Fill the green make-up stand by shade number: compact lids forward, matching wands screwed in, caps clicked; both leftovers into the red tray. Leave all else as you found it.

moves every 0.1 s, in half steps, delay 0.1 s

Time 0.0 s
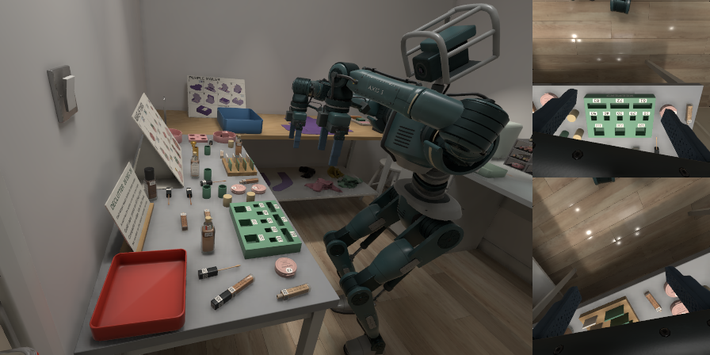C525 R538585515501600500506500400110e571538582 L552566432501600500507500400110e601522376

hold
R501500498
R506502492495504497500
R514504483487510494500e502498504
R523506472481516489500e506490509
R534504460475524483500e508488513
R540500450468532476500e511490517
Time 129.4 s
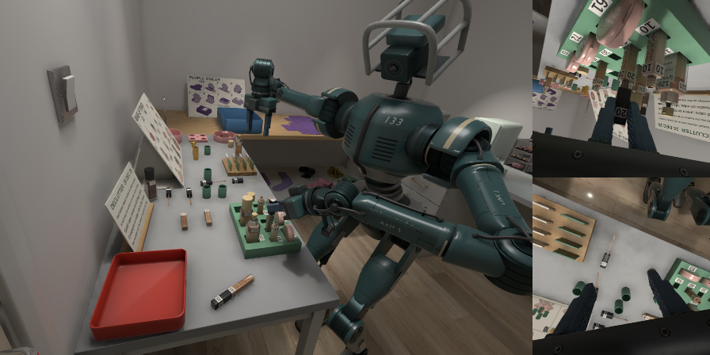C525 R501571492501600500579500438068e515542561 L516598411438552559432501427017e612567337

L500510500
hold
hold
L502502501
L502494501
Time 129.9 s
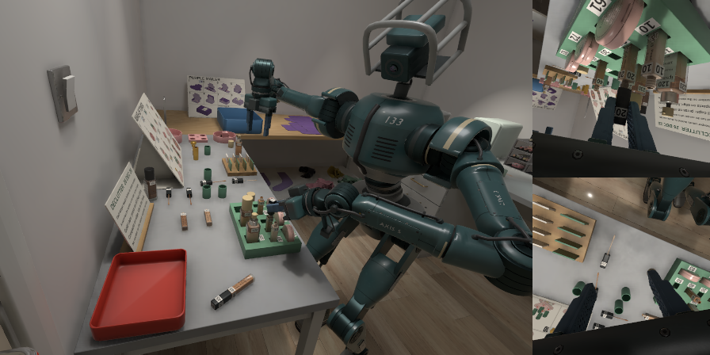C525 R501571492501600500579500438068e515542561 L516598412438552559432501427017e612567337

hold
L497498501
hold
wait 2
L502502501
hold
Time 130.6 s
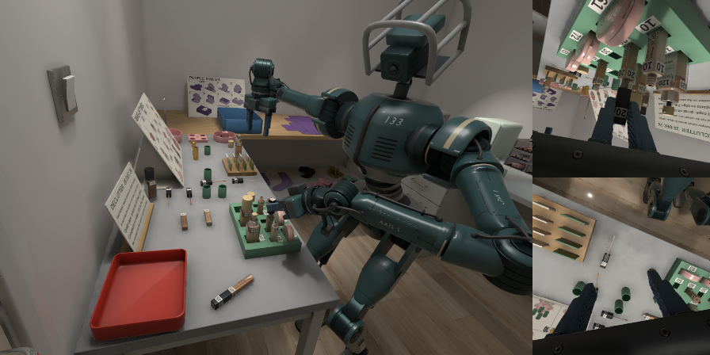C525 R501571492501600500579500438068e515542561 L516597412438553559432501427017e612567337

L500504500
L500506500
L500508500
L500512500
hold
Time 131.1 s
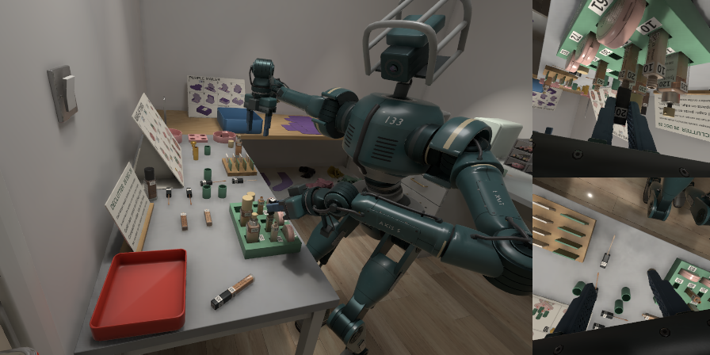C525 R501571492501600500579500438068e515542561 L516598412438552559432501427017e612568337

hold
L501502498
L500488500
hold
L501498498
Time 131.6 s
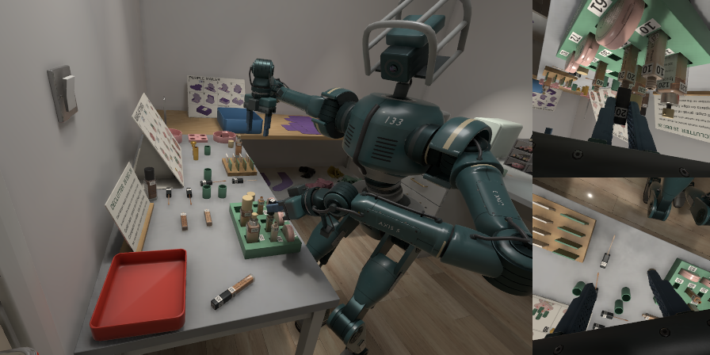C525 R501571492501600500579500438068e515542561 L516597412439553559432501427017e612567337

hold
hold
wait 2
L500502500
L500504500
L500506500
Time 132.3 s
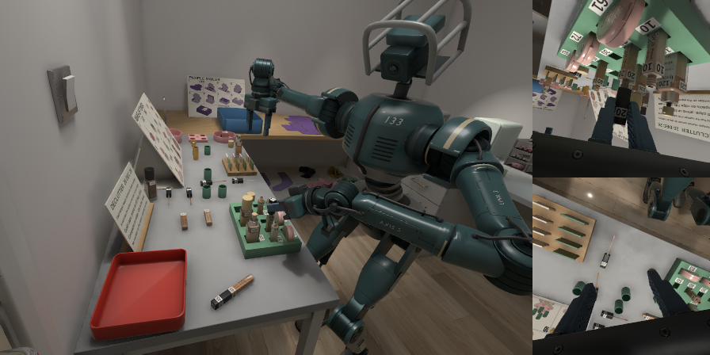C525 R501571492501600500579500438068e515542561 L516598411438553559432501427017e612567337

L500508500
L500510500
hold
hold
L503502499
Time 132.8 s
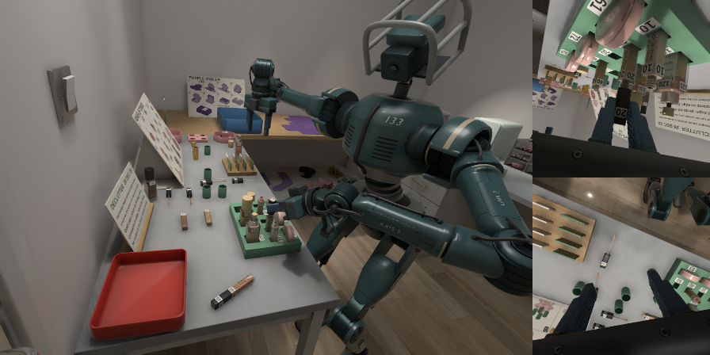C525 R501571492501600500579500438068e515542561 L516598412438552559432501427017e612568337

L503494499
L499494502
L498498503
hold
hold
